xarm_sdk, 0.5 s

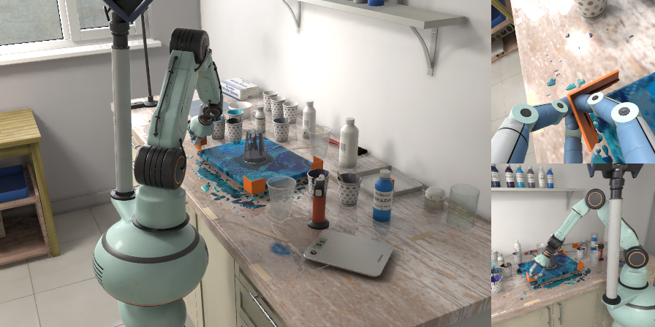R 289 512 1004, -6 65 -75, 56 -61 -57, 0, tips 0 -6 145, 9 5 145, -5 3 146. Base. Camera -422 -1382 1800, 40 82 -41, 89 -45 -2
arm.set_servo_cartesian([289.5, 512.4, 1004.3, -143.0, -19.2, 28.7])
arm.set_gripper_position(0)
arm.move_thumb(0.0, -5.5, 145.3)
arm.move_index(8.8, 5.2, 145.3)
arm.move_middle(-5.1, 3.1, 145.9)
base.move(0.0, 0.0, 0.0)

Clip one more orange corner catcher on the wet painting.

arm.set_servo_cartesian([289.3, 512.8, 987.7, -145.3, -17.7, 30.1])
arm.set_gripper_position(146)
arm.move_thumb(0.0, 14.8, 131.1)
arm.move_index(-17.4, -9.7, 124.4)
arm.move_middle(21.8, -12.9, 123.0)
base.move(-0.1, 0.0, 0.0)
